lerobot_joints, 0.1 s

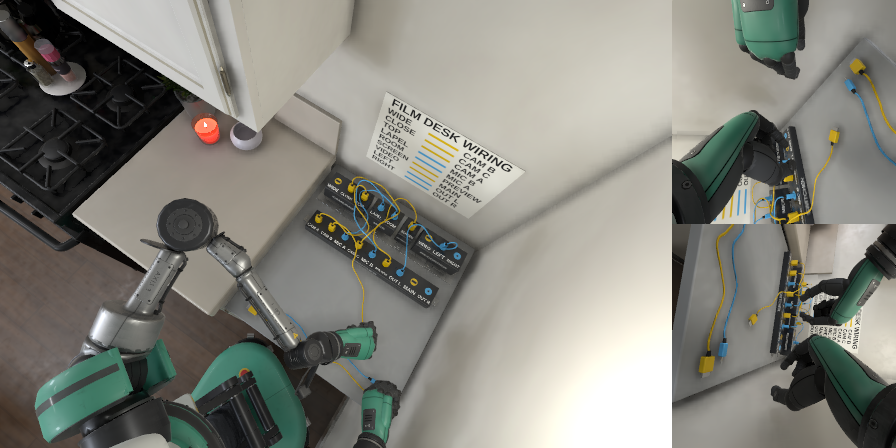R joints 9 11 -13 134 20 -78 -64, 477 -114 140, 71 -21 -67, 29 96 1, 16, tips 15 25 124, 15 69 125, 7 43 74, -10 40 67, -21 39 60. L joints 113 38 -115 124 39 -61 48, 489 52 149, 45 31 -83, -66 75 -7, 11, tips 15 -28 124, 15 -65 126, 6 -44 74, -10 -40 66, -21 -39 59. Torso joints 290. Base. Camera 346 77 1028, 25 27 -93, 86 -51 8
{"right_j1.pos": 9.5, "right_j2.pos": 10.8, "right_j3.pos": -12.8, "right_j4.pos": 134.3, "right_j5.pos": 20.4, "right_j6.pos": -77.8, "right_j7.pos": -64.2, "right_grip.pos": 17, "right_thumb_x.pos": 14.9, "right_thumb_y.pos": 25.1, "right_thumb_z.pos": 124.4, "right_index_x.pos": 15.3, "right_index_y.pos": 69.0, "right_index_z.pos": 125.0, "right_middle_x.pos": 6.7, "right_middle_y.pos": 43.0, "right_middle_z.pos": 74.3, "right_ring_x.pos": -9.8, "right_ring_y.pos": 39.7, "right_ring_z.pos": 66.6, "right_little_x.pos": -20.9, "right_little_y.pos": 38.8, "right_little_z.pos": 59.7, "left_j1.pos": 113.1, "left_j2.pos": 38.3, "left_j3.pos": -115.3, "left_j4.pos": 124.5, "left_j5.pos": 38.7, "left_j6.pos": -60.6, "left_j7.pos": 47.7, "left_grip.pos": 11, "left_thumb_x.pos": 15.1, "left_thumb_y.pos": -28.4, "left_thumb_z.pos": 124.2, "left_index_x.pos": 15.5, "left_index_y.pos": -65.1, "left_index_z.pos": 125.6, "left_middle_x.pos": 6.2, "left_middle_y.pos": -43.8, "left_middle_z.pos": 74.1, "left_ring_x.pos": -9.7, "left_ring_y.pos": -40.3, "left_ring_z.pos": 65.7, "left_little_x.pos": -21.2, "left_little_y.pos": -39.3, "left_little_z.pos": 59.3, "t1.pos": 290.2, "forward.pos": 0.0, "left.pos": 0.0, "turn_left.pos": 0.0}

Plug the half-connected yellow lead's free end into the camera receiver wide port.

{"right_j1.pos": 9.5, "right_j2.pos": 10.8, "right_j3.pos": -12.8, "right_j4.pos": 134.4, "right_j5.pos": 20.4, "right_j6.pos": -77.9, "right_j7.pos": -64.2, "right_grip.pos": 16, "right_thumb_x.pos": 14.8, "right_thumb_y.pos": 24.9, "right_thumb_z.pos": 124.5, "right_index_x.pos": 15.2, "right_index_y.pos": 68.7, "right_index_z.pos": 125.0, "right_middle_x.pos": 6.7, "right_middle_y.pos": 43.0, "right_middle_z.pos": 74.4, "right_ring_x.pos": -9.9, "right_ring_y.pos": 39.7, "right_ring_z.pos": 66.5, "right_little_x.pos": -21.1, "right_little_y.pos": 39.2, "right_little_z.pos": 59.4, "left_j1.pos": 112.2, "left_j2.pos": 41.1, "left_j3.pos": -113.7, "left_j4.pos": 120.6, "left_j5.pos": 44.9, "left_j6.pos": -54.5, "left_j7.pos": 47.4, "left_grip.pos": 12, "left_thumb_x.pos": 15.3, "left_thumb_y.pos": -27.6, "left_thumb_z.pos": 124.2, "left_index_x.pos": 15.4, "left_index_y.pos": -65.7, "left_index_z.pos": 125.6, "left_middle_x.pos": 6.1, "left_middle_y.pos": -43.8, "left_middle_z.pos": 73.9, "left_ring_x.pos": -9.9, "left_ring_y.pos": -41.1, "left_ring_z.pos": 64.8, "left_little_x.pos": -21.3, "left_little_y.pos": -39.8, "left_little_z.pos": 59.0, "t1.pos": 289.8, "forward.pos": 0.0, "left.pos": 0.1, "turn_left.pos": 0.0}
